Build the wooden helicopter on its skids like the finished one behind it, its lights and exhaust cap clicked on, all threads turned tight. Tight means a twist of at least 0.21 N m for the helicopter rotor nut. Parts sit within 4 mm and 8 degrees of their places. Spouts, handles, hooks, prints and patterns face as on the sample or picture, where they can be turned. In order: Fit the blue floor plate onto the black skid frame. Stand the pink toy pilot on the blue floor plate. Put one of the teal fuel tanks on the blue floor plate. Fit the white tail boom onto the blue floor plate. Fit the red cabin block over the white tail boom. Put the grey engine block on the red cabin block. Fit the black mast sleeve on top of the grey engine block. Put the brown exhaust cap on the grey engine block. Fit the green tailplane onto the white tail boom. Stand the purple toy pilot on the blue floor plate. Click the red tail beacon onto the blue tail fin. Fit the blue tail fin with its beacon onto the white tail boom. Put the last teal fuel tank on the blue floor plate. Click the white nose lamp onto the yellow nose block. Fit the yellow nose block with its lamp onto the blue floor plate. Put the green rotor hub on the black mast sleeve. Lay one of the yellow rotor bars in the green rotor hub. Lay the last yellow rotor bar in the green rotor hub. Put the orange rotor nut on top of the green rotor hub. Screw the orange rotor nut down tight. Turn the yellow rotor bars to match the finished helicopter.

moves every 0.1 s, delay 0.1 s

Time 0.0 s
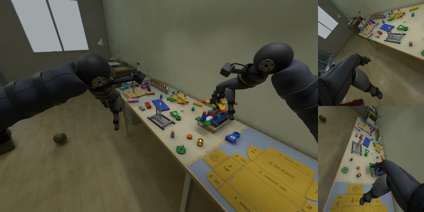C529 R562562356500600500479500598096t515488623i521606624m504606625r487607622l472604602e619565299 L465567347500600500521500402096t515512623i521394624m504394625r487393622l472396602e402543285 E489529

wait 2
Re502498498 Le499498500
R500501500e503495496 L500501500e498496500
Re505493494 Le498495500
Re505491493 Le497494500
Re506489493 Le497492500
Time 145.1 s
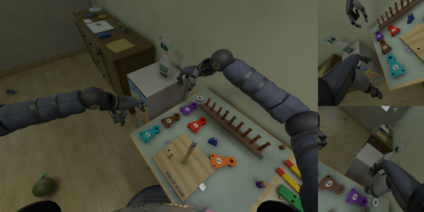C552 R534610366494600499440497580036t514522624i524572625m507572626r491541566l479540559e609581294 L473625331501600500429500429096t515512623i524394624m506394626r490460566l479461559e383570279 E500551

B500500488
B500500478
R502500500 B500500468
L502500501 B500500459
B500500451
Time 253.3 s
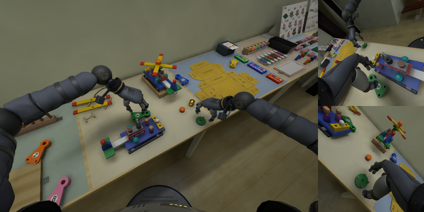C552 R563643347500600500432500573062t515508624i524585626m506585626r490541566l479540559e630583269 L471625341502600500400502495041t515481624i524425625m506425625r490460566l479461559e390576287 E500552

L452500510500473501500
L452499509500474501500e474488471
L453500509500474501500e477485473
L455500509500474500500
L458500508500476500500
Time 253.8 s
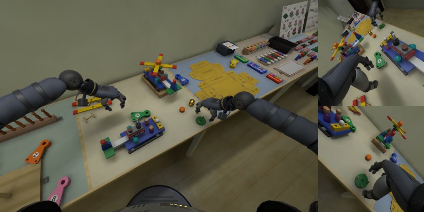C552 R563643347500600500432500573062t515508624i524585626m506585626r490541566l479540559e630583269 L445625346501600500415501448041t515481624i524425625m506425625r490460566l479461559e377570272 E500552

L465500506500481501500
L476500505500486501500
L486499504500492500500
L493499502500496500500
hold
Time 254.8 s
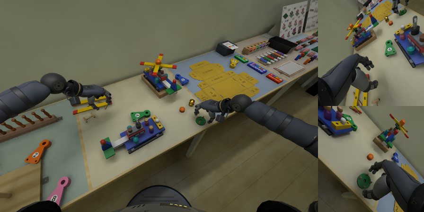C552 R562648346500600500432500573062t515508624i524585626m506585626r490541566l479540559e629585269 L433625348500600500429500429041t515481624i524425625m506425625r490460566l479461559e373567265 E500552

R500508499 L500500500
R500503500
R500500500
Rt500506501i500497500m500496500
Rt500507501i500490500m500489500
Rt500506500i500490500m500493500
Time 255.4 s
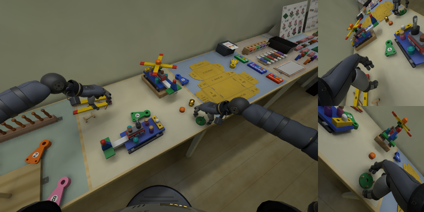C552 R562650346500600500432500573058t515511625i524584626m506583626r490541566l479540559e628586269 L433625349500600500429500429041t515481624i524425625m506425625r490460566l479461559e373567265 E500552

Rt500504500i500495500m500495500
Rt500499499
Rt500504499i499497499m500497499r500500499l500500499
Rt500506499i499496499m500497499r500500497l500500497
Rt500507499i499495499m500496499
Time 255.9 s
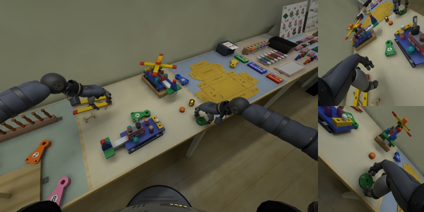C552 R562650346500600500432500573048t515514624i524577626m506576625r490541566l479540559e628586269 L433625348500600500429500429041t515481624i524425625m506425625r490460566l479461559e373567265 E500552

Rt501507500r500500497
Ri500494500r499500497l500500498
Rl500500498
R500499500r500500497l500501498 L499500500500499500500
R499492500 L493502504500495500500
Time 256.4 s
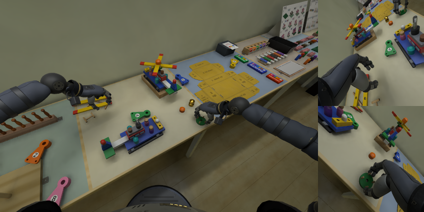C552 R562650346500600500432500573044t515516624i524577626m506572624r490540561l478540555e628585269 L433625349500600500429500429041t515481624i524425625m506425625r490460566l479461559e373567265 E500552

R497484499i499494499r500501498l500501498 L486504508500491500500
R489475497500498500500 L475506513500484500500
R480469495500496500500 L466508518500478500500
R471465493500495500500 L460510521500474500500
R465467491499495500500 L458511523500472500500
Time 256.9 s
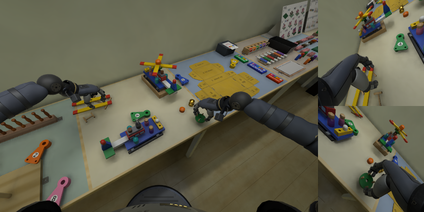C552 R556638345500600500429500571044t515515624i524577626m506572624r490541558l478541553e628583271 L420628355500600500452500412041t515481624i524425625m506425625r490460566l479461559e373568264 E500552

R460472490500494501500 L457510525501471501500
R456478489500493501500e486502522 L456511525501471501500
R455480488500493500500 L456513524500471500500
R454480488500493500500 L458515523500471500500e508506513
R454481488500492500500 L461518522500473501500e510506515
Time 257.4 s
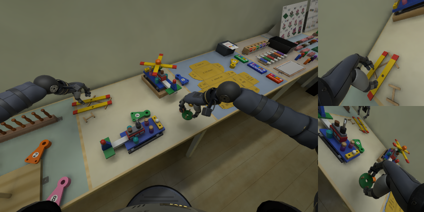C552 R536625339500600500422499563044t515515624i524577626m506572624r490541558l478541553e622584281 L399634367501600500499500400041t515481624i524425625m506425625r490460566l479461559e375570267 E500552

R455481488500492500500 L467519519501477501500
R455480488500493501500 L479519512501486501500
R454480488500493501500 L490516506500493501500
R454480488500493500500 L497510502
R455480488500493500500
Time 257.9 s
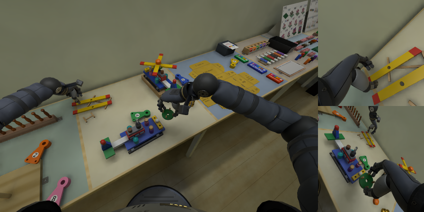C552 R508613331499600500413499550044t515515624i524577626m506572624r490541558l478541553e602586298 L384644375500600500533500406041t515481624i524425625m506425625r490460566l479461559e380575274 E500552

R455481488500493501500 L500501500
R456484488500493501500
R460492489500493500500
R465500491500494500500
R476505494500496501500
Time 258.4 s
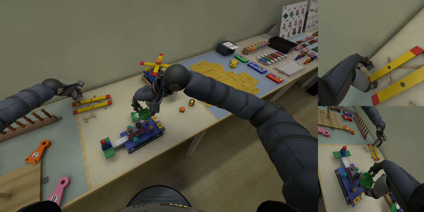C552 R485606325499600500408499538044t515515624i524577626m506572624r490541558l478541553e582584308 L384644375500600500533501406041t515481624i524425625m506425625r490460566l479461559e380575274 E500552

R488508497
R496506498
R499503499
hold
hold
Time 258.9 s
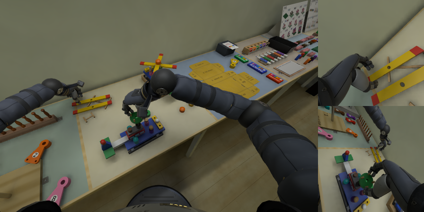C552 R480609323498600500407498536044t515515624i524577626m506572624r490541558l478541553e579586308 L384644375499600500533501406041t515481624i524425625m506425625r490460566l479461559e380575274 E500552

Rt502506499r500501500
hold
hold
R501504500501500500500
R501508500
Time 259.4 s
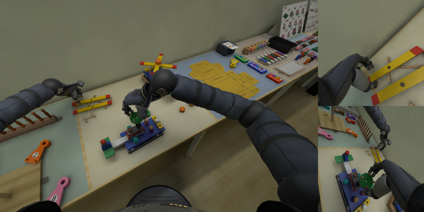C552 R480609324498600501407498536044t516515624i524577626m506572624r490542558l478541553e579586308 L384644375500600500533501406041t515481624i524425625m506425625r490460566l479461559e380575274 E500552

R501509500
R501507500
R500504500
hold
hold
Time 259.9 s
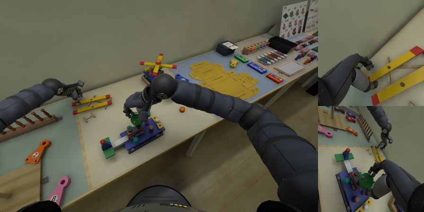C552 R480613324498600501407498536044t516515624i524577626m506572624r490542558l478541553e580588307 L384644375500600500533501406041t515481624i524425625m506425625r490460566l479461559e380575274 E500552

hold
R500505500 L503507501
R500510500500499499500 L506514501
R500515500 L505516501
R500517499500499500500 L501513500
R500515499500499500500 L500508500
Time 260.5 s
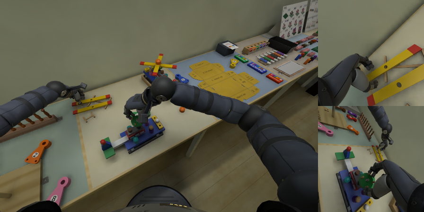C552 R480618323499600501406499535044t516515624i524577626m506572624r490542558l478541553e580591305 L385650375500600500533500406041t515481624i524425625m506425625r490460566l479461559e382578276 E500552

R500510500
R500505500
hold
L500500500500499499500
Lt500491500i500508500m500509500
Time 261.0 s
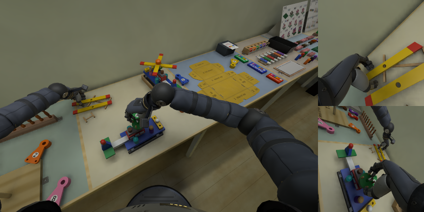C552 R480621324499600501406499534044t516515624i524577626m506572624r490542558l478541553e580592305 L385651375500600500533500406041t515481624i524425625m506425625r490460566l479461559e382578276 E500552

L501500499500500500500t500495500i499502500m500502500
Lt501481496i499509498m500509497r500500498l500499499
L500499500t500496500i500505500m500505500r499500500l500500501
Li500503501m500504501l500500501
Lt500498500i500501500m500501500r500500501
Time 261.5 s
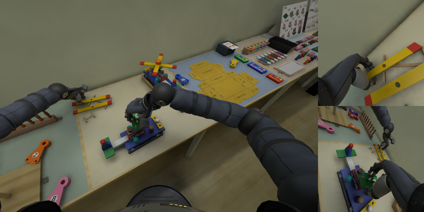C552 R480621323499600501406499534044t516515624i524577626m506572624r490542558l478541553e580592305 L385651375500600500534500406023t515471624i524433625m506433625r490460565l479461559e382578276 E500552

L500500500t502477492i499509497m499508496r500499498l500500498
Lt504464483i498517494m499516492r500500497l501500497
Lt505463481i498518493m499518491
Lt505463481i497522492m499521490r500500497l501499497
Lr500500497
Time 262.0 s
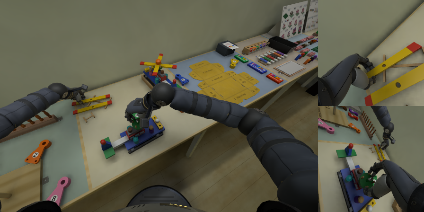C552 R480621323499600501406499534044t516515624i524577626m506572624r490542558l478541553e580592305 L385651375500600500534500406018t515467623i524434625m506434624r490460563l479461557e382578276 E500552

Lt505465482i497521492m500520491l501499498
Lt504467485i498519494m500518493r500500497l500500498
Rt500503500i500497500 L500496500t503472488i498515495m500514494l500500498
Rt500501500i500499500 L501489499t502475490i498513496m499513495r500499497l500500498
Rt500498500i500502500m500502500 L506481497t502479492i498511497m500510496l500499498
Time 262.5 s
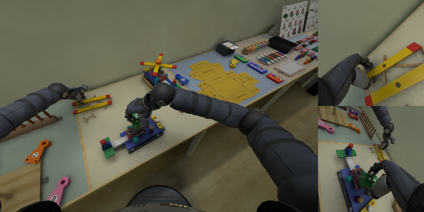C552 R480621323499600501406499534045t515515624i524577626m506572624r490542558l478541553e580592305 L385650375500600500533500406018t515468623i524434625m506434624r490460559l479460553e382577275 E500552

Rt500497500i500503500m500503500 L513474492500501500500t501481494i499510497r500499498l500499498
Rt500496500i500504500m500505500 L519471488t501483494m500509497r500499498
Rt500495500i500506500m500509500r500500502l500500501 L525471485500501500500i499509497r500499499l500499499
Rt500498500i500504499r500499504l500500503 L531477481500502500500r500499499
Rr500499505l501498505 L535486478500503500500t502479492i498511497m499511496r500498499
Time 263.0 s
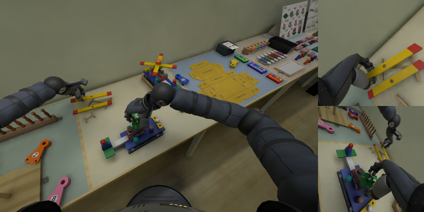C552 R480621324499600501406499534054t515511624i524582626m506578625r490542559l478541553e580592305 L393637371500600501532501405019t515469623i524434625m507434625r490458556l478459551e378573271 E500552

R500495500m500502501r500499504 L538494476t502476491i498513496m499512495e496496494
R500487501i499500500r500499503l501499503 L540497476499502499500t502475490m499513495e498497497
R503481508500502500500t500510500i499491500m500492500r500499503l500500502 L541497475499503499500t502474490i498515496m499514495
R508479519500505500500t500503500i499498500m500499500 L541497475500503500500
R512479531500509500500t500507500i500497500m500497499r500500499l500500499 L539497476500502500500
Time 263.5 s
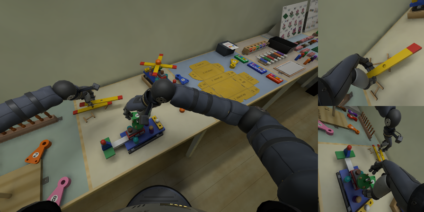C552 R480617325499600501406499535055t515512624i524582625m506581625r490540565l479539559e580590306 L414633358500600501528501404019t515468623i523435625m506435625r490457556l478458551e376572268 E500552

R515480541500511500500i500495500m500495500r500501500l500500501e505482507 L536497478499502500500t502476491i499513496m500512496
R517481546500512500500i500495500m500495500 L529497483499502500500t502478492i499511496m500510496
R518481547500513500500t500503500i500495500m500496500r500500501l500500501 L521498488t501481494i499510497m500509497
R518482546500514500500t499500500i501500500m500500501 L512499493t501483495i499508497m499508497
R517482547500514500500t500505500i500498500m500498500r500500499l501500499 L505500497t501484495
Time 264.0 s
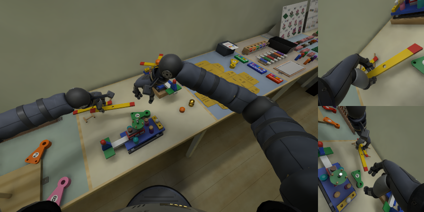C552 R488606346499600500415499553041t515519624i523575625m506575625r490541566l478539560e582581310 L431632348500600501525501403019t515469624i524435625m507435625r490457556l478458551e377574269 E500552

R517482547500513499500t500502500i500498500m500497500r499500500l501500500 L502500499500501499500t501485495i499507498m500507497
R517482546500513499500t500503500i500498500m500498499r499500500
R517482546500513500500t500505499i500497500m500496499r500500498l500500498 Lt502482495i499508498m500508497
R518481546501513500500t500501500i500500501m500499500r501500500l499500500 Lt502480493i499510497m499510496
R517482545501512500500t500499500l500500501 Lt502479493i499511497
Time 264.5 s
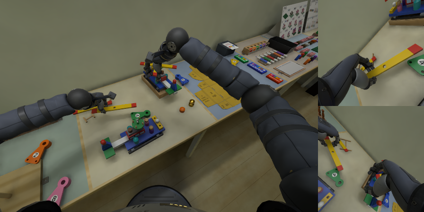C552 R497596372500600499432500573034t515523624i524572625m506572625r490540565l479539559e578573313 L433632347500600501524500403019t515469624i524435625m507434625r490457556l478458551e377575270 E500552

R515483542501512500500m500501501l500500501 Lm499511496
R512486534500510500500i500499499
R509490524501507500500m500501500
R505495514501504500500
R502498506 Lt502481494i498510497m500510497
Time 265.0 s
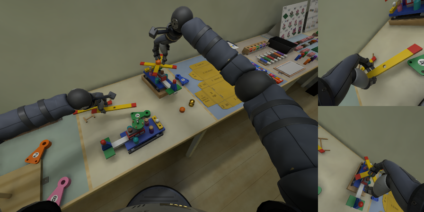C552 R505588393500600500448500585035t515522624i524571625m506572625r491540566l478539560e569563317 L433632347500600500524500403019t515469624i524435625m506435625r490457556l478458551e377574269 E500552

Lm500509497
R501499500 Lt502482494
Li499509497
Lt501483494m500508497
hold
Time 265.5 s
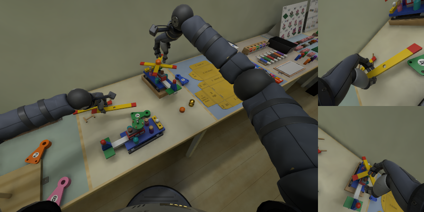C552 R505588394500600500448500585035t515522624i524571625m506572625r491540566l478539560e569563317 L433632347500600500524500403019t515469624i523435625m506435625r490457556l478458551e377574270 E500552

Lt501483495 B500500503
Lt502481494m500509497 B500500514
Lt502480493i499510497 B500500529
R497500499 L498500499 B500500544
R496500499500500499500 Lt502481494 B500500556
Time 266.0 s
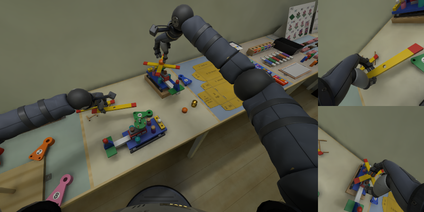C552 R505588394499600500448500586035t515522624i524571625m506572625r491540566l478539560e567563318 L433632347500600500524500403019t515469624i524435625m507435625r490457556l478458551e376574267 E500552

B500500565
R499499500 L499500499 B500500570
B500500571
Lt502482495i498508498 B500500570
Lt502483495 B500500565
